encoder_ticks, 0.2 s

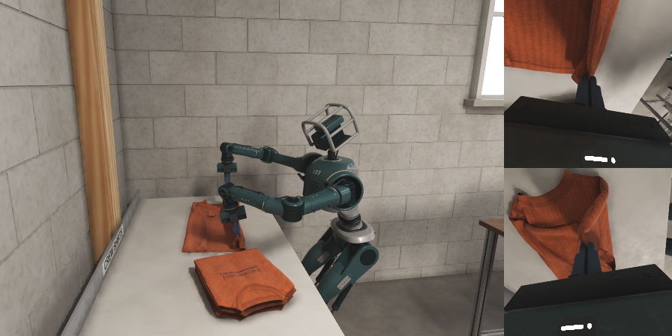R joints 97 50 -82 80 93 -104 130, 522 -317 962, 0 2 -100, -99 16 1, 3. L joints 86 32 -80 73 92 -106 -51, 517 198 875, -21 1 -98, -97 6 21, 2. Torso joints 289. Base. Camera 670 1663 1527, -14 -96 -23, -99 14 0
3156,2613,1118,2957,3110,861,3531,3,3022,2412,1141,2884,3098,842,1467,2,289,0,0,2048

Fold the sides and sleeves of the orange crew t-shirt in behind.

3146,2583,1114,2896,3084,881,3523,0,3024,2386,1135,2831,3096,831,1444,0,289,0,0,2048
